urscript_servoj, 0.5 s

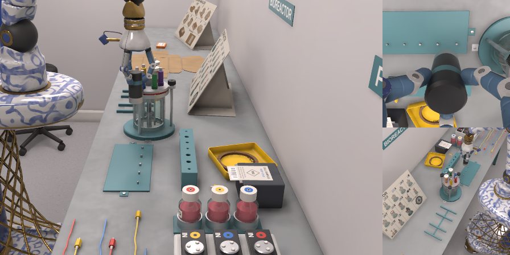R joints 17 12 10 116 -3 52 -72, 437 -58 260, 0 -1 -100, 39 92 -1, 35, tips 0 -26 146, 22 13 146, -21 13 146. Torso joints 579. Base. Camera 705 -1297 668, -7 91 -41, 100 9 3
servoj([0.3054, 0.2047, 0.1773, 2.0319, -0.0598, 0.9058, -1.2639])
rq_move(192)
set_thumb([0.000, -0.026, 0.146])
set_index([0.022, 0.013, 0.146])
set_middle([-0.021, 0.013, 0.146])
set_torso([0.579])
set_base([0.000, 0.000, 0.0000])

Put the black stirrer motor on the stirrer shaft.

servoj([0.1265, 0.1347, 0.2833, 1.9052, -0.0508, 1.1079, -0.9920])
rq_move(219)
set_thumb([0.000, 0.000, 0.133])
set_index([-0.010, -0.006, 0.125])
set_middle([0.010, -0.006, 0.125])
set_base([0.000, 0.000, 0.0002])
